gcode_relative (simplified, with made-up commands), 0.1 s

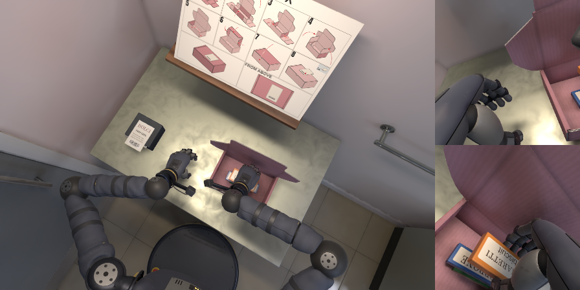R 527 -37 115, 0 -12 -99, 100 -5 0, 48, tips 15 12 124, 21 74 126, 4 75 126, -13 74 121, -28 90 109. L 486 165 141, 9 -23 -97, -99 -14 -5, 49, tips 15 -15 125, 21 -79 126, 4 -78 125, -13 -79 122, -28 -81 110. Base. Camera 381 16 1231, 20 8 -98, 40 -92 0

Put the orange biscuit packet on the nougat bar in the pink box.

T1 G91 G1 X0.9 Y-1.5 Z-7.4 A0.0 B0.0 C0.0 S33.2
T1 M100 (middle) 0.9 -0.3 -0.5
T1 M100 (ring) 0.8 1.2 -0.5
